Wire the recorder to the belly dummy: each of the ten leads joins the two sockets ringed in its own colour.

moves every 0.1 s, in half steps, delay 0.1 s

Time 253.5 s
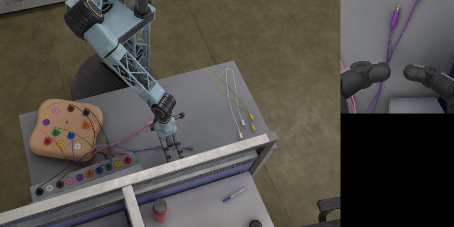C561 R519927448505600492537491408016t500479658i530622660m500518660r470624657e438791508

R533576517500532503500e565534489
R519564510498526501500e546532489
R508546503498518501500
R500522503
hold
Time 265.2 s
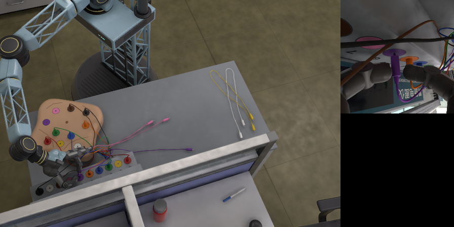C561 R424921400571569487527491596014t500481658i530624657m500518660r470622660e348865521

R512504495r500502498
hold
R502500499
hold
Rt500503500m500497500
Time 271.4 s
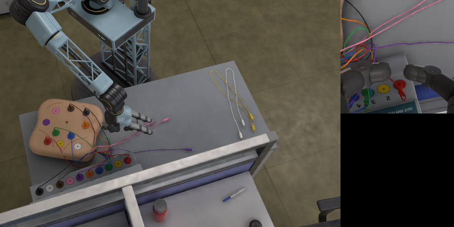C561 R473906452508600498600492495016t500480658i530625657m500519660r470625657e388787519

R567562572503560497500e569472494
R561574564500560497500e575482488
R555584558499558498500e582490482
R547586552500552500500e581498478
R541580544500548500500
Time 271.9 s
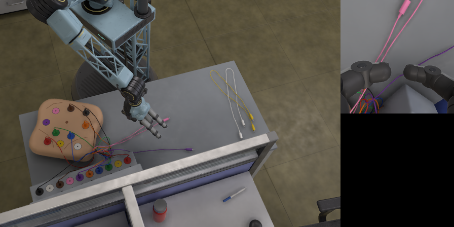C561 R489925469507600495583492445016t500480658i530625657m500519660r470625657e408783516

R534578539500546500500
R530576535499542498500
R520564523499534498500
R508546509500524500500
R501524502500514500500
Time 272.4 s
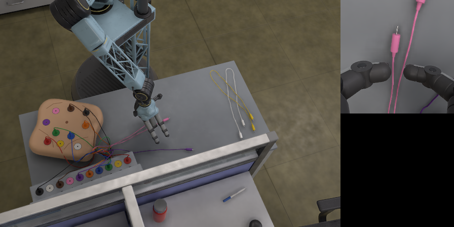C561 R496943477505600493558491419016t500480658i530625657m500519660r470625657e427785512

Re500508494
hold
R497498500
R498500501
R504506505
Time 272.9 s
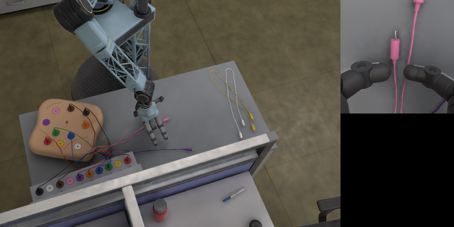C561 R496945477505600493555491417016t500480658i530625657m500519660r470625657e427786511

R508512509500502500500
R511520509
R511524509500502500500
R507522505
R503518503
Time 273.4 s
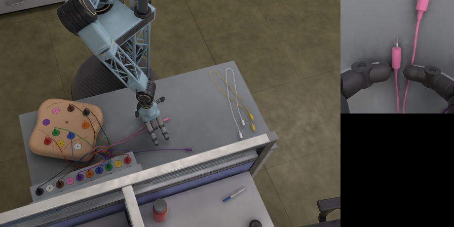C561 R498949479504600493554492416016t500480658i530625657m500519660r470625657e430788510

R498510501
Rm500499500
Rt500503501m500495500
R500504500
Rt500503501m500495500
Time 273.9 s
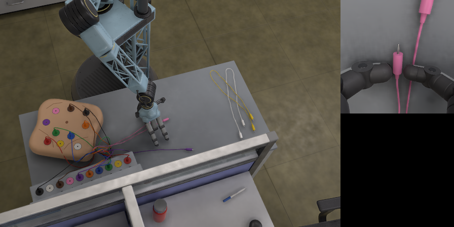C561 R498951480504600493554492416011t500482657i530625657m500516660r470625657e431789509

Rt500503501m500495500
Rt500499501m500497499r500499501
Rt500502499i500497503m500492496r500495505
Rt500506497i500493506m500487493r500493506
R500504500t500507497i500491508m500486493r500493506
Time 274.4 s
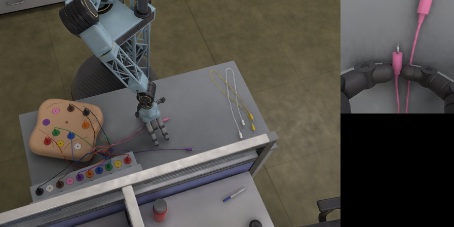C561 R498951480504600493554492416006t500484656i530623658m500513660r470623659e431789509

Ri500492506m500487493r500492506
Ri500492506r500492506
Ri500493505r500492506
Ri500497502r500492505
R500502500t500508497m500486492r500492505
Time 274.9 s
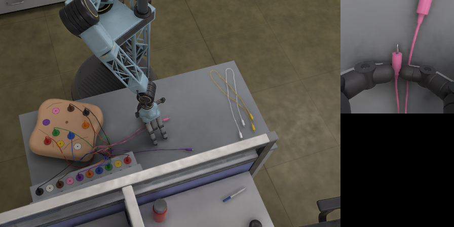C561 R498951480504600493554492416005t500484656i530609670m500512659r470612667e431789509

R500488500t500510495m500483490r500493504
R498472501m500482490r500493504
R489448496500494500500t500510495i500501499r500494503
R475432492500486500500t500508496i500503498m500485492r500496502
R453432482500470500500t500506497i500505496m500489494
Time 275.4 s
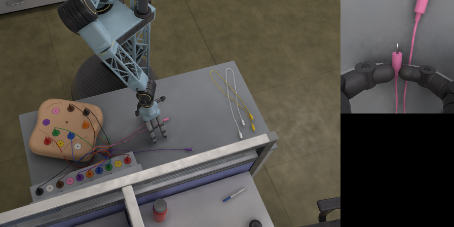C561 R497944479505600492556491418004t500484657i530604673m500512660r470601674e426783513

R435444480500454500500t500504499i500508495m500492496r500502499e392492519
R424454473502444499500t500504498i500509494r500505497
R420456471503440500500i500509494r500506496
R420458471501438502500
R424460473500436500500i500504497r500504498
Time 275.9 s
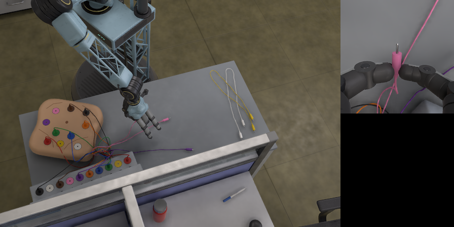C561 R480930473507600496586491449005t500484658i530613667m500512660r470605671e399783518

R421460473500436500500r500503498e397526525
R421460473500436500500
R423460472500436500500r500501499
R423458472500434500500e416532525
R418456473500434500500e402554524
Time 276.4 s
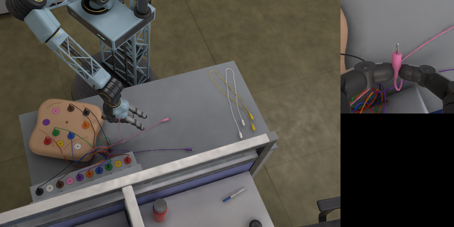C561 R461920466509600500600491504005t500484658i530615665m500512660r470608669e374789525

R413456472497434500500e392572527
R407456475493434498500e396562542
R404456477488434495500e409534557
R406462489482442489500e415512576
R411468501478450484500
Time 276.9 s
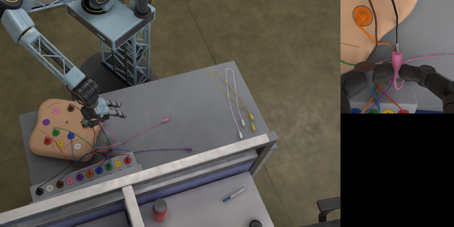C561 R438908459512599499580491559005t500484658i530615665m500512660r470608669e349801537

R413474509479458481500
R415476518478466477500e414522606
R417482527479474473500e425506615
R420484532481480472500e433506618
R422490538481488472500e427536621
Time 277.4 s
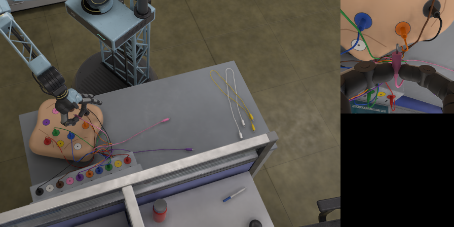C561 R417902463533594488556491583005t500484658i530615665m500512660r470608669e327805564

R426496543481496472500
R428498549482500470500
R427498553482500470500
R422498554482500470500
R432500553484500472500e458608629
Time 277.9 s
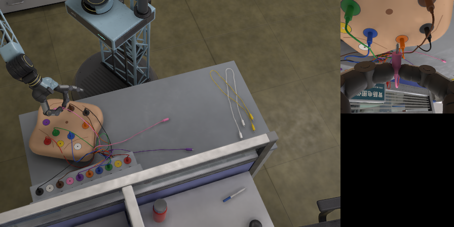C561 R398900474556579475550492586005t500484658i530615665m500512660r470608669e309827598

R471514533488500476500e474598580
R509532511493500485500e487578527
R524554498
R516568497500500497500
R506576500
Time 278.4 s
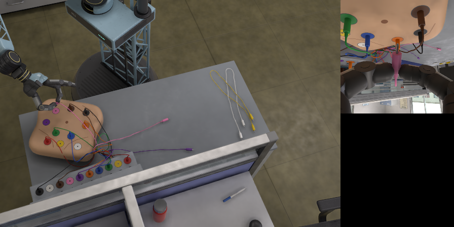C561 R394907479566568469549491587005t500484658i530615665m500512660r470608669e305845607

R498574501
R495558504
R493540504
R494520502
hold
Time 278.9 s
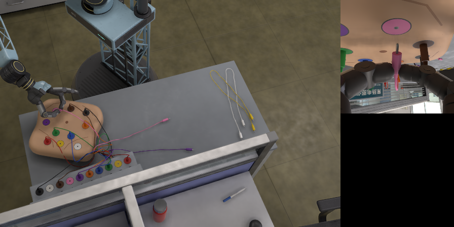C561 R394922480567568469549491587005t500484658i530615665m500512660r470608669e305852606

R500500500
hold
hold
R498500501
R495506504
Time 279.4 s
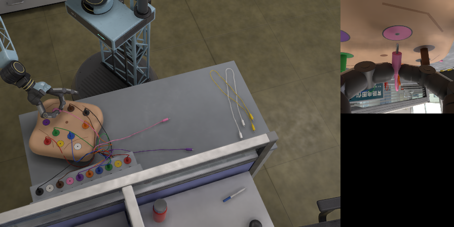C561 R394923480567568469549491586005t500484658i530615665m500512660r470608669e305852606

R491514505
R491516505
R491512505
hold
hold
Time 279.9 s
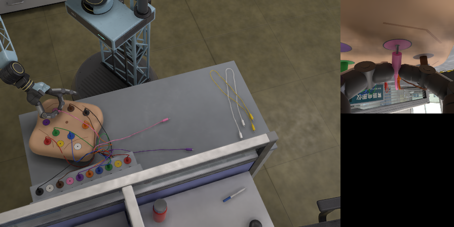C561 R392925481567568469549491586005t500484658i530615665m500512660r470608669e305854608

hold
R495500504
R492498507t500506497
R488494510500500503500i500499500m500493496r500499501
R485494510501500504500r500498502
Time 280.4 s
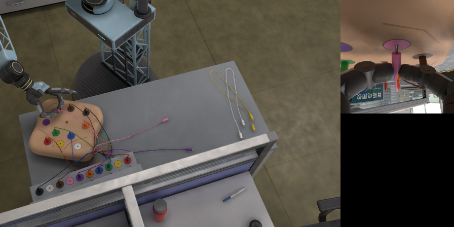C561 R391925482566568469549491586005t500484658i530615665m500512660r470608669e305854608

R484494512504500507500i500499501m500492496r500497502
R482494513506500510500t500506496r500496503e503462497
R485496513509498513500t500507496i500502499m500491495r500495502e504456489
R488498510509498513500i500499500m500490495r500495503
R491500505t500508495i500498501m500489494r500495502
